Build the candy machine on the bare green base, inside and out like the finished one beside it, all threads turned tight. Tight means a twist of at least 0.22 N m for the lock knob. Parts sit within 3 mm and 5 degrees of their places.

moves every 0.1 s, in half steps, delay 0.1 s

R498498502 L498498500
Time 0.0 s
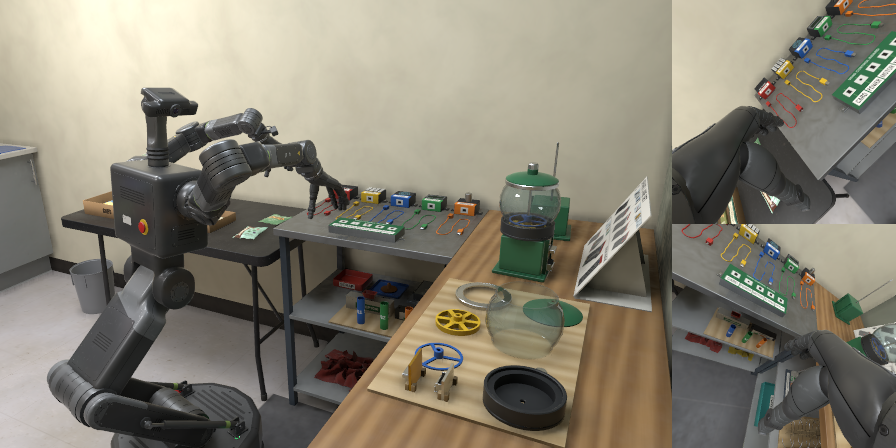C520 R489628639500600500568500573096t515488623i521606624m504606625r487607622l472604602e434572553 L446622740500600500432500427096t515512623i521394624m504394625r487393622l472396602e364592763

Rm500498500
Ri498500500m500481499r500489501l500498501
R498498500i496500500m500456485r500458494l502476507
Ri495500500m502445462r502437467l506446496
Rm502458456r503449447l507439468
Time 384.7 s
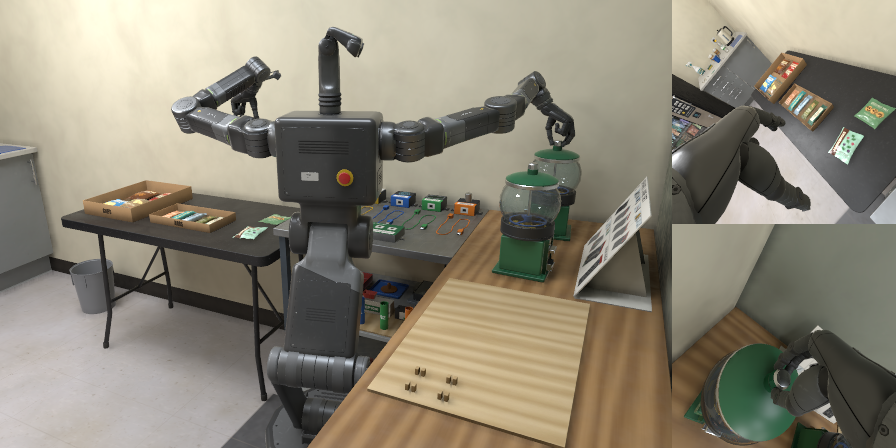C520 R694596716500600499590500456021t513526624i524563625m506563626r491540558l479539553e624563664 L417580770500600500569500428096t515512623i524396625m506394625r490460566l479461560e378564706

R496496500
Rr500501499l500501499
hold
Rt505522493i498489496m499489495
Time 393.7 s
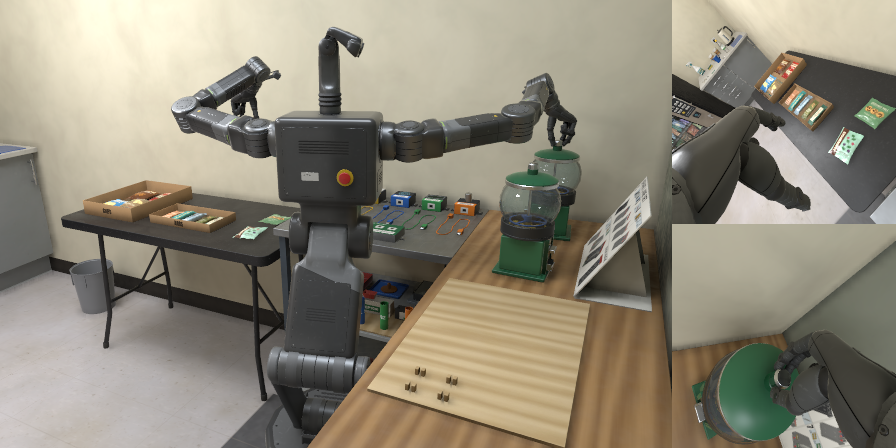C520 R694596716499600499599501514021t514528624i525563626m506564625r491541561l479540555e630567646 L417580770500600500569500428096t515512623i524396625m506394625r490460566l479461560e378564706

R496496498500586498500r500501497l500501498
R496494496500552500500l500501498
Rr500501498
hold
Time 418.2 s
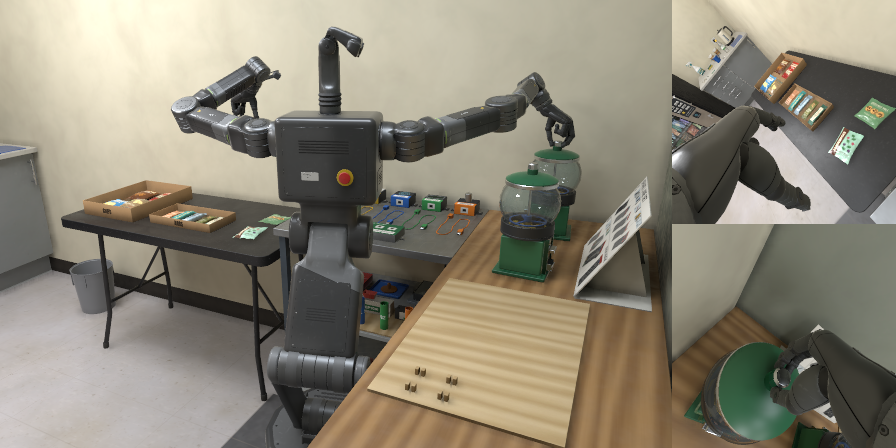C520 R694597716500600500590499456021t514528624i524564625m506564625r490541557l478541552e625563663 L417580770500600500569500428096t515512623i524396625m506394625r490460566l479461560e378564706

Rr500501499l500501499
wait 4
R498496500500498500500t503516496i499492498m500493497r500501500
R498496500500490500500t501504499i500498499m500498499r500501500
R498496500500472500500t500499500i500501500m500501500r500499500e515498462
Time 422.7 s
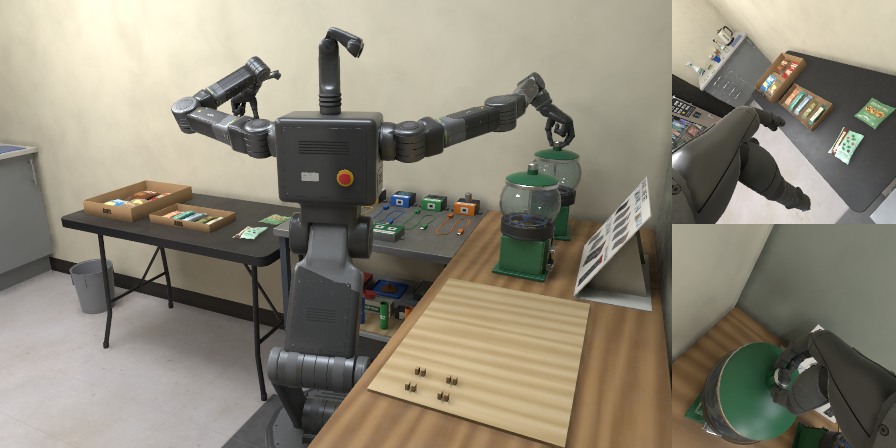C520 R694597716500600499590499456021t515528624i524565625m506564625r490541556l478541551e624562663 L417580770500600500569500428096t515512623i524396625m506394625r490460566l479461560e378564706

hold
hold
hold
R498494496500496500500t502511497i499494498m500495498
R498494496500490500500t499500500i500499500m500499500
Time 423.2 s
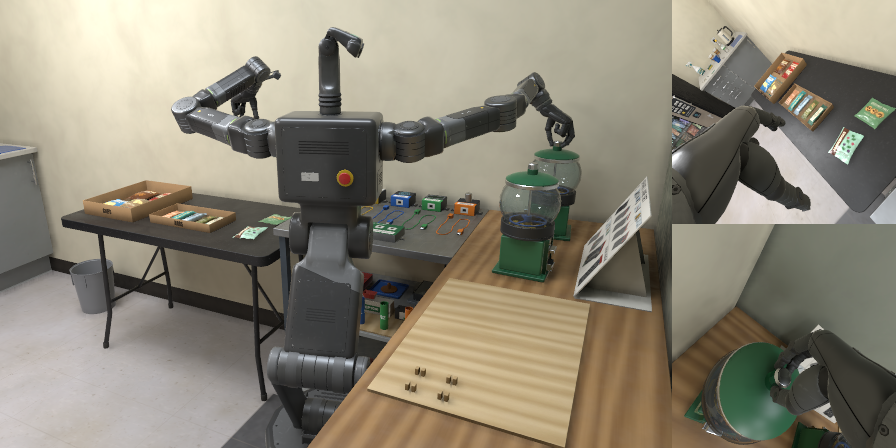C520 R694597716500600499590499456021t515528624i524565625m506564625r490543556l478541551e624562663 L417580770500600500569500428096t515512623i524396625m506394625r490460566l479461560e378564706

R498496498500474500500t500499500i500501500m500501500
R498496498500452500500t500499500i500502500m500502500e522500438
R498496498502424502500t500499500i500502500m500502500
R500498498500406502500t499498500i500503500m500503500
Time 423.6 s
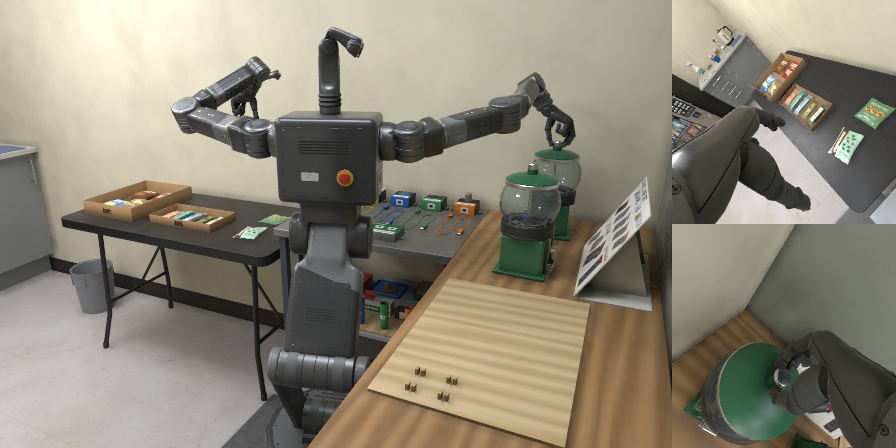C520 R694597716500600499596499472025t515526624i524567625m505566626r490543556l478541551e627563657 L417580770500600500569500428096t515512623i524396625m506394625r490460566l479461560e378564706

R500498498500396502500t499496500i500504500m500506500r500498504l500500502
R500498500500392500500m501505500l500499503
R500496500502392500500t500498500i499502500m501503500r500498507l501498506
R498496500502396500500
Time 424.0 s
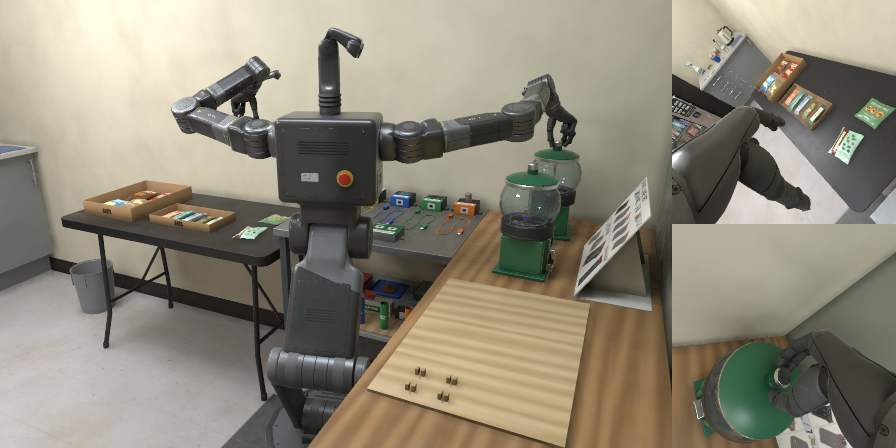C520 R694597716500600499592501538033t515523624i524571625m506571626r490541559l478541553e631566641 L417580770500600500569500428096t515512623i524396625m506394625r490460566l479461560e378564706

R498496500502402500500r500500504l500500503
R500498500502406500500r500500502l500500502
R498498502502426500500r500500502l500500502
R498498500502458500500r500500502
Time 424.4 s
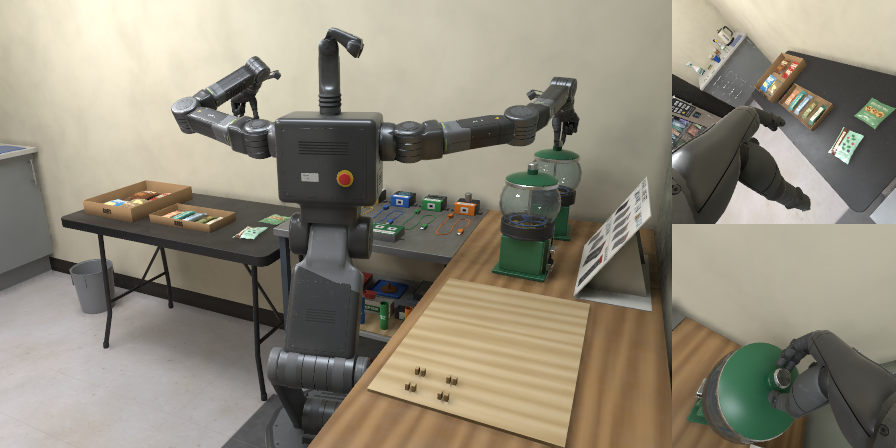C520 R694597716500600499549501587034t515522624i523571625m506572626r490541564l478540557e631568641 L417580770500600500569500428096t515512623i524396625m506394625r490460566l479461560e378564706

hold
hold
hold
Rl500500501
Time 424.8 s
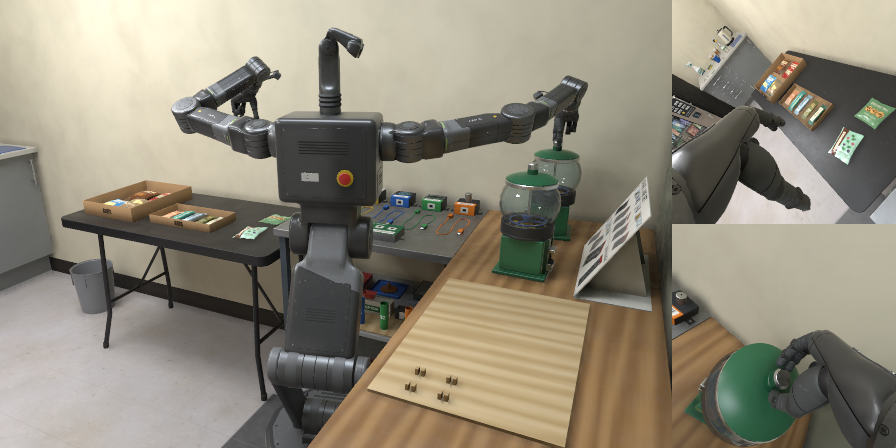C520 R694597716500600500532500595034t515522624i523571625m506572626r490541566l478539559e631567645 L417580770500600500569500428096t515512623i524396625m506394625r490460566l479461560e378564706

hold
Rt500502500i500498500m500498500
Rt500505500i500495500m500494500
R498496498498502500500t500505500
R498496498498504500500t500505500i500495500m500494500
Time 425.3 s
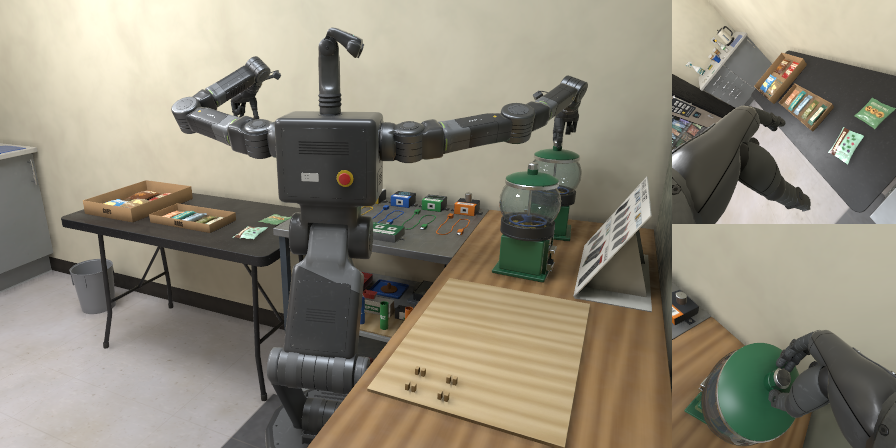C520 R694597716500600500532500595030t515524624i523569625m506570626r490541566l478539560e631567645 L417580770500600500569500428096t515512623i524396625m506394625r490460566l479461560e378564706

R498496500500506500500t500499500i500495500m500494500e499494492
R496498500500514498500i500499500m500494500
R498498498500526498500t501509498i500497499m500497498l501500499
R498498496500550500500t502519495i499494498m499495497r500500497l501500497
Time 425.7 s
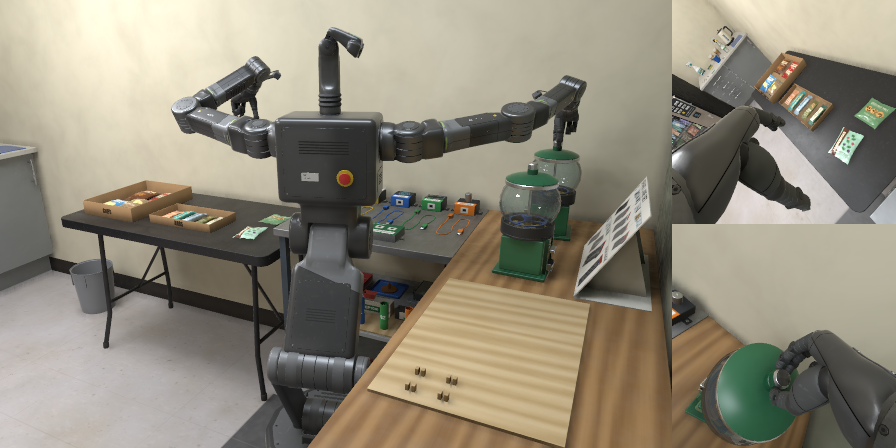C520 R694597716500600500537500593025t514524625i524565626m507564626r490541566l478539560e631566644 L417580770500600500569500428096t515512623i524396625m506394625r490460566l479461560e378564706

R498496496500572500500t503526492i499490497m499491495
R496496498500590500500r500500497
R496496498502600500500i498488496m500489495r500500497l501500498
R496496500502608500500l501500498
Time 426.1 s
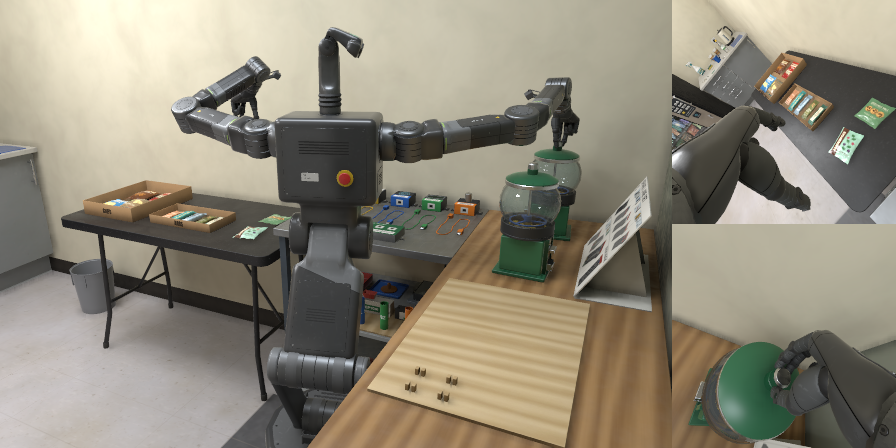C520 R694597716500600499572501569021t514528624i524565625m506564625r490540563l479539557e632567638 L417580770500600500569500428096t515512623i524396625m506394625r490460566l479461560e378564706

R496496500500616498500t505522493r500500497l500500498e485476560
R498496498500620498500t507522493m499488495r500500497l500500498
R498494498500618498500
R496498500500464500500t509523493r500501497l500501498
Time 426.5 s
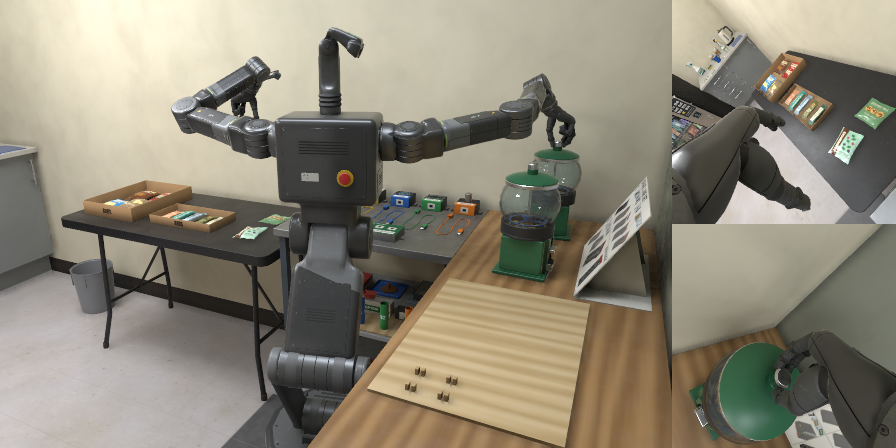C520 R694597716500600500600500501021t511528624i524564625m507565625r490540560l479540554e630564648 L417580770500600500569500428096t515512623i524396625m506394625r490460566l479461560e378564706

R496498498
hold
Rt500522493i498487496m500491496r499501499l500501498
hold
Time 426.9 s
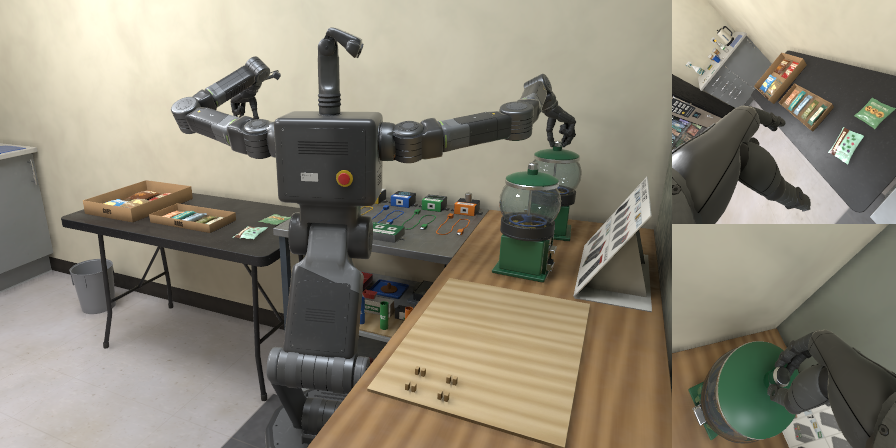C520 R694597715500600499599500515020t520529624i524566625m505563625r490541557l479540552e631565644 L417580770500600500569500428096t515512623i524396625m506394625r490460566l479461560e378564706

R496498504500498500500
Rt498515496i499490498m501494498
R498498502500494500500t500504499i500497499m500498499l500500501
R498496502500490500500t500499500i500501500m500501500
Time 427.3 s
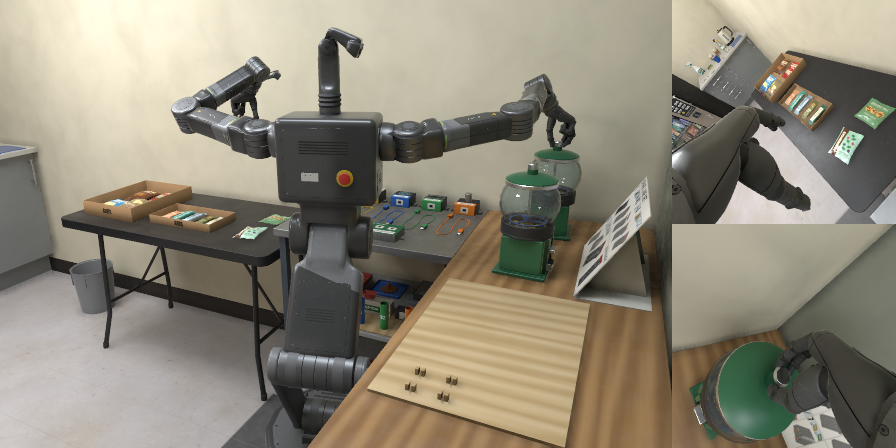C520 R694597715500600499599500516020t519529624i524566625m505563625r490542557l478541551e631565644 L417580770500600500569500428096t515512623i524396625m506394625r490460566l479461560e378564706

R498496504502482500500t500499500i500502500
R496494504502476500500t500499500i500502500m500502500
R498494504500474500500t500498500i500503500m500502500
R498494502500474500500t499496500i500504500m500505500r500500502l501500501
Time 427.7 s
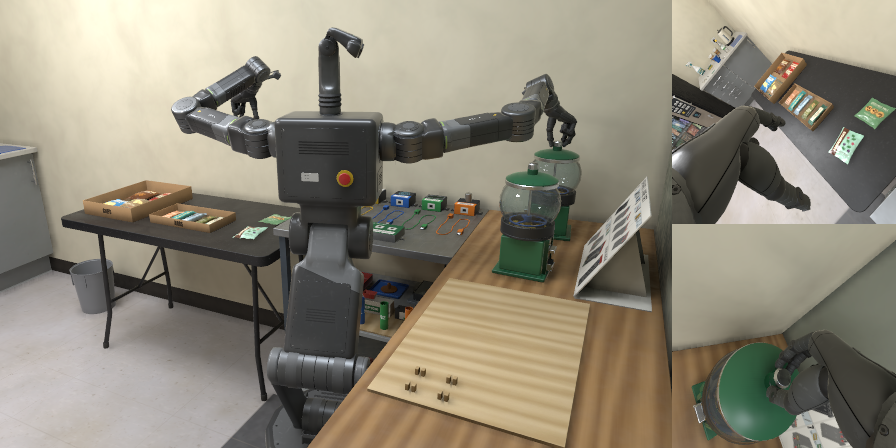C520 R694597716500600500597500526025t520526625i524568626m505565625r490542557l478541552e631566643 L417580770500600500569500428096t515512623i524396625m506394625r490460566l479461560e378564706

R498494502500474500500t497496500m501506500l501498503
R498494500500476500500t496498500m501504500r500499506l500499503
Rt497499500i499500500r500499504l501498504
R500496498500494500500t498500500r500500502l501498503
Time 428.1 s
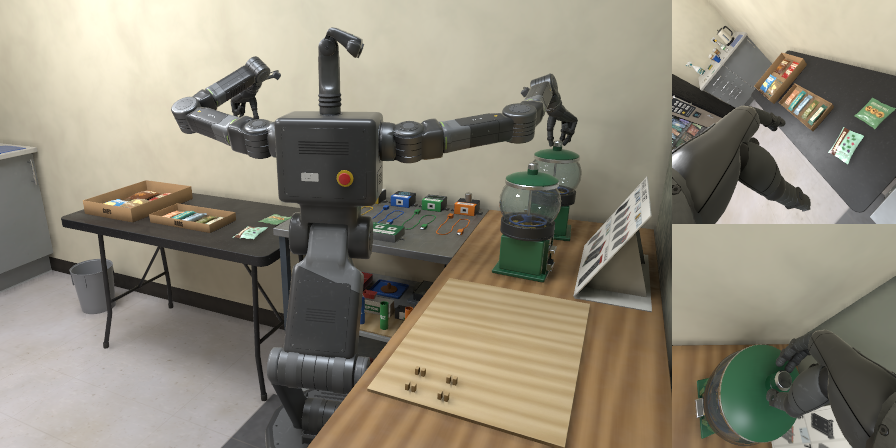C520 R694596717500600499591500542034t517522625i524572626m506571625r490541560l478540554e631567641 L417580770500600500569500428096t515512623i524396625m506394625r490460566l479461560e378564706

Rr500500502l501499503
Rr500500502
hold
Rr500500502l500500501
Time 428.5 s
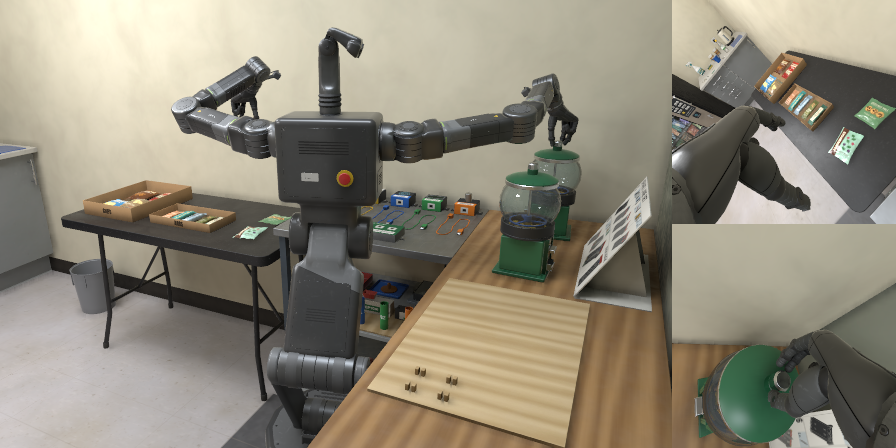C520 R694596717500600499589500545034t515522625i523571625m506571625r490541564l479539558e631567641 L417580770500600500569500428096t515512623i524396625m506394625r490460566l479461560e378564706

Rl500500501
R496496500
Rr500499501
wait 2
R498498498
Rt500502500i500498500m500499500
Rt500506500i500495500m500495500
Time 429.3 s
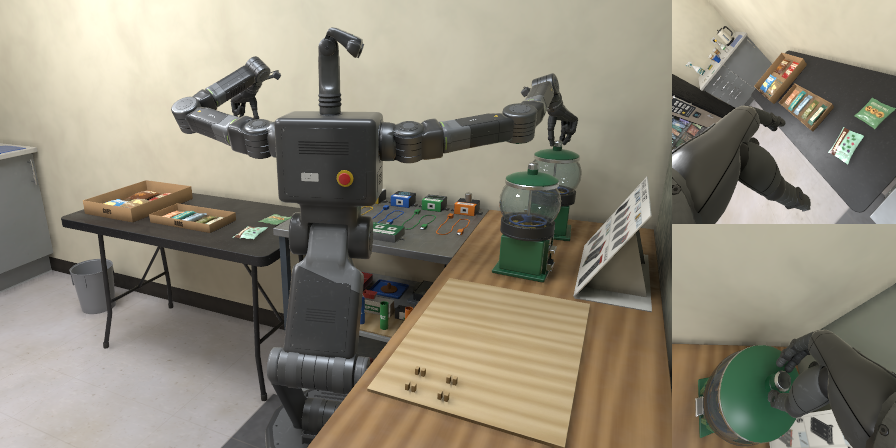C520 R694596717500600499589500545033t515522625i523571625m506571625r490540566l478539559e631567641 L417580770500600500569500428096t515512623i524396625m506394625r490460566l479461560e378564706

Ri500495500
Rt499500500i500495500m500495500
Ri500495500m500495500
R498498500500502500500i500495500m501500500
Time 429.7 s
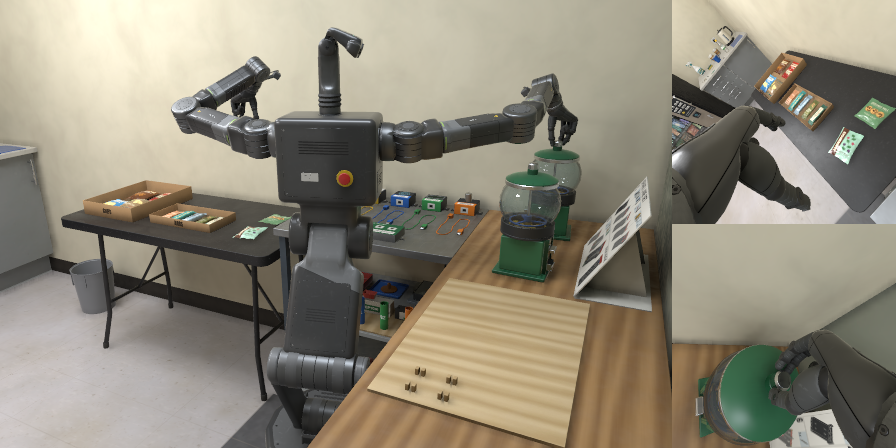C520 R694596717500600499589500545026t515525625i523565626m506567625r490540566l478539559e631567641 L417580770500600500569500428096t515512623i524396625m506394625r490460566l479461560e378564706

Ri500494500m500501500
R498498498500504500500i500494500
R498496498500504500500t501505499i500498499m500498499
R498496498500512500500t501514497i499495498m500494498r500501498l501501499
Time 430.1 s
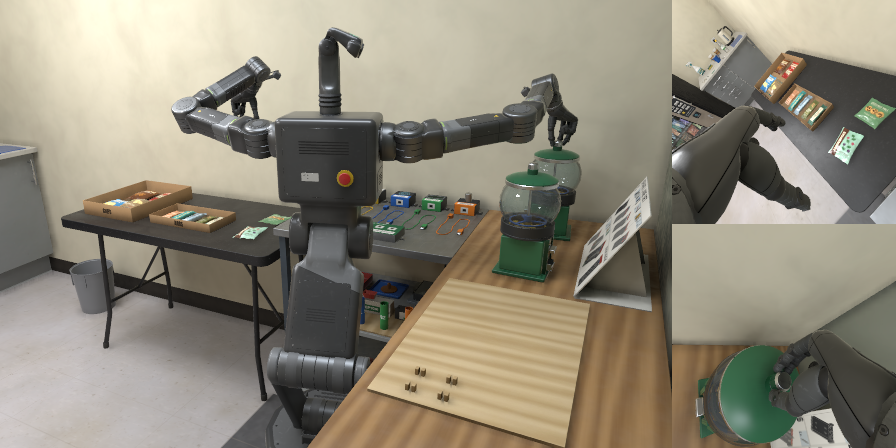C520 R694596717500600499590500543025t515524625i524561626m506567626r490540566l478539559e631566641 L417580770500600500569500428096t515512623i524396625m506394625r490460566l479461560e378564706

R498496498500522500500t502516496i499494497m500492497r500500497l501501497
R498496498500528500500t502516496i499493498
R498496498500528498500t503518495i498492497m500491497r500500497l501500497
R498496498500528498500t504521494i498490497m499490497r500500497e495488514
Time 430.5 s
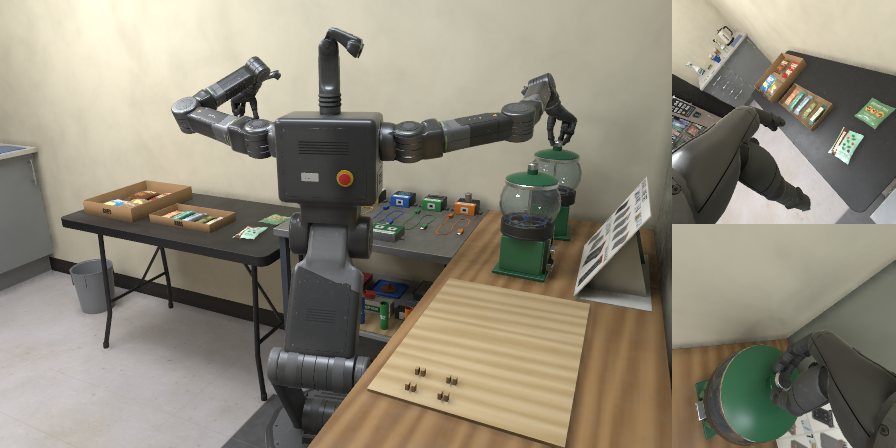C520 R694596717499600499595501530021t514526624i524560625m506566625r490540563l479540556e631566643 L417580770500600500569500428096t515512623i524396625m506394625r490460566l479461560e378564706

R498496496500528500500m499489496l500500498
R497496494500530500500r500500497l500500498
R499496494500530500500t503521493i498490496m500487495l500501498
R499496494500530500500t504524492i498489495m500486494r500501497l500501498
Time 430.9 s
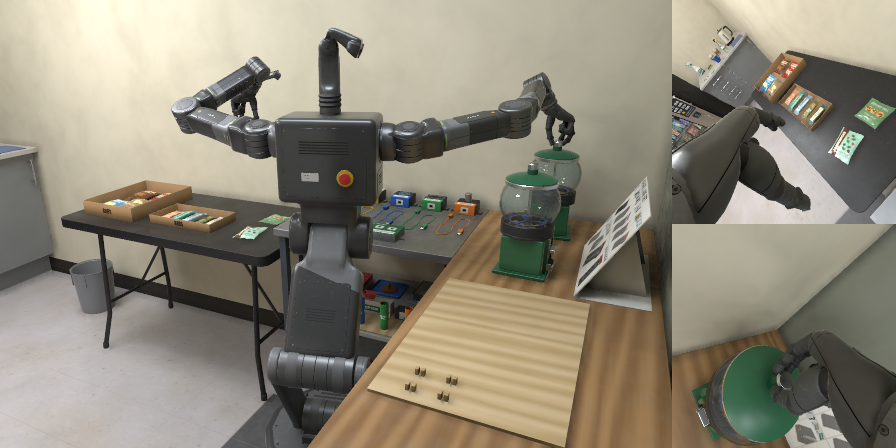C520 R694596717500600500599500511018t514528624i524558625m506566625r490540560l479540554e630564646 L417580770500600500569500428096t515512623i524396625m506394625r490460566l479461560e378564706

R497496494500530500500t505527490i497488495m499484493l500501498
R497496492500530500500i497489495r500501498
R497496492500530500500t507529490i497488496m498482493l500501499
R497496490500524500500t508528490r500501499
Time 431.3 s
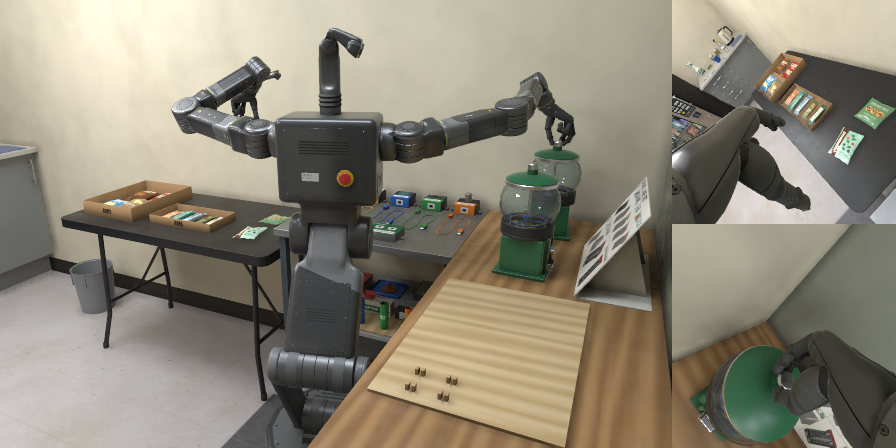C520 R694596718500600500600500492017t512529624i523557624m506566625r490541557l478541552e629563651 L417580770500600500569500428096t515512623i524396625m506394625r490460566l479461560e378564706

R496496496500496500500
Ri498488495m499480492r500501499
hold
hold
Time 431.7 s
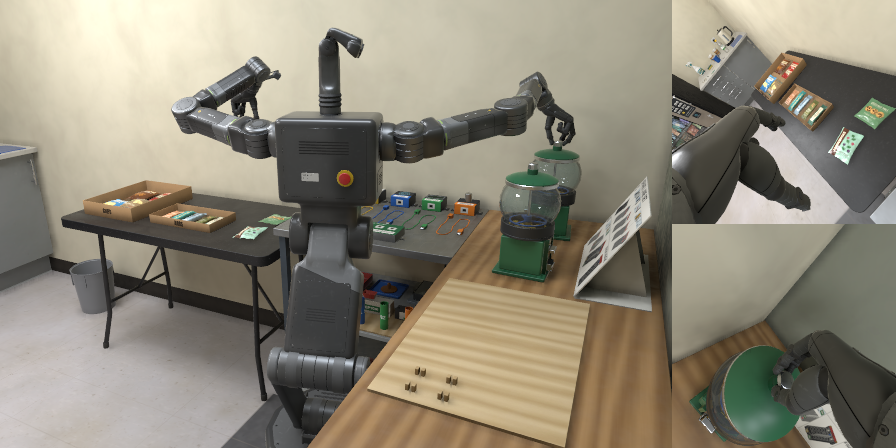C520 R694596718500600500600500492017t514529624i524557625m505566626r490542556l478542551e629563652 L417580770500600500569500428096t515512623i524396625m506394625r490460566l479461560e378564706

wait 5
R498496496500500500500
hold
hold
hold
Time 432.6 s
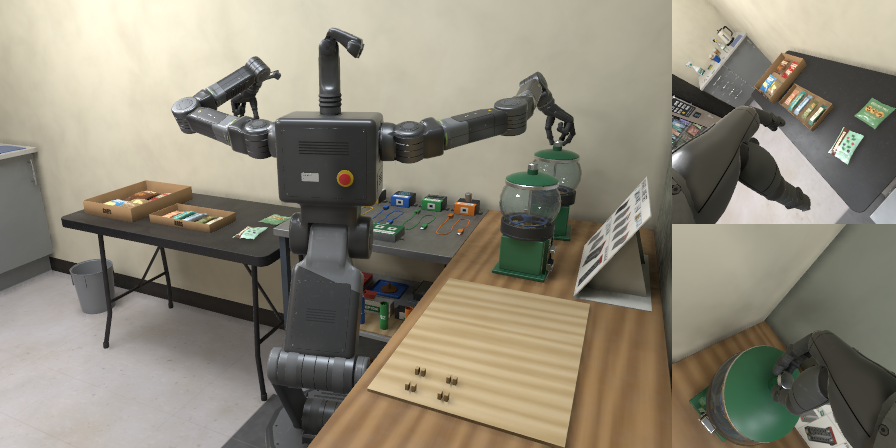C520 R694596718500600500600500492016t514529624i524556625m505566626r490542556l478542551e628563652 L417580770500600500569500428096t515512623i524396625m506394625r490460566l479461560e378564706

R496496496500498500500t504519494i498493497m501487495r500501500
R496496496500492500500t501504499i499498499m500497499r500501500
R495496494500484500500t500499500i500501500m500501500r500499500
R497496492500476500500t500499500i500501500m499501500r500499500
R497496492500472500500t500498500i500501500m499501500
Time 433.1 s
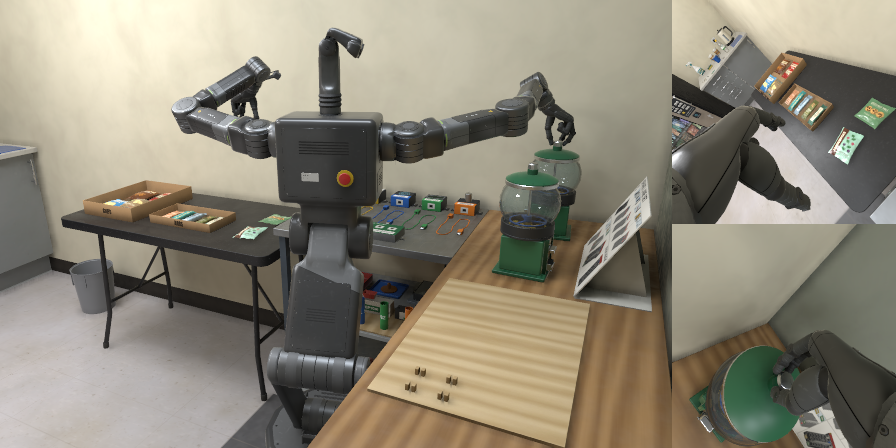C520 R694596718501600500600499499020t514528624i524558625m505568626r490542556l478542551e629564651 L417580770500600500569500428096t515512623i524396625m506394625r490460566l479461560e378564706

R497496492500470500500t499498500i500501500m500502500
R499498492500470502500t500494500i500509500m500506500r500499502l500499501
R499498492500470500500t500494500i499513499m501505499r500497503l500499504
R499498494500470500500t501496500i499513499m501502499r500499506l500499503
